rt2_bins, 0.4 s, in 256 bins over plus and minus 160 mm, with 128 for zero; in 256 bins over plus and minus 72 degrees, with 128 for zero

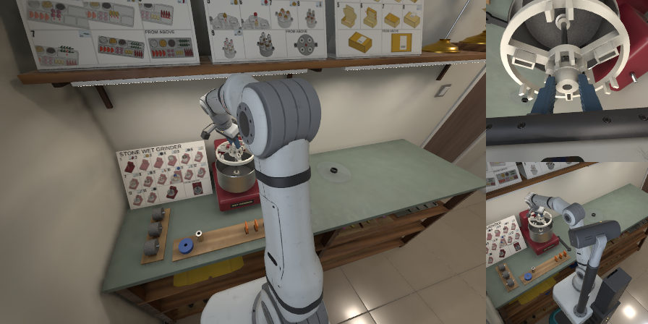R 614 -7 333, 21 -35 -91, 87 49 1, 30. Base. Camera 6 127 731, 75 -21 -63, -27 -96 0

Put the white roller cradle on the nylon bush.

0 128 128 113 128 128 128 210 128 128 128
